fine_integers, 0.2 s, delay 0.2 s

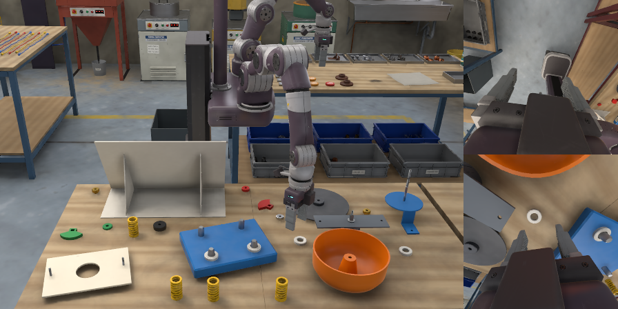R 159 -599 84, -1 0 -100, -65 -76 1, 60. L 400 301 333, 0 0 -100, 0 -100 0, 94. Base. Camera -109 -1802 914, 5 89 -45, 100 -5 2
15945,-59944,8392,29399,-10955,-131,5954,39988,30059,33280,-31397,5,25,9400,0,0,0

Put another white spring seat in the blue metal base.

17527,-58987,6358,29569,-10435,-19,5954,39989,30052,33276,-31411,2,4,9400,-16,18,5
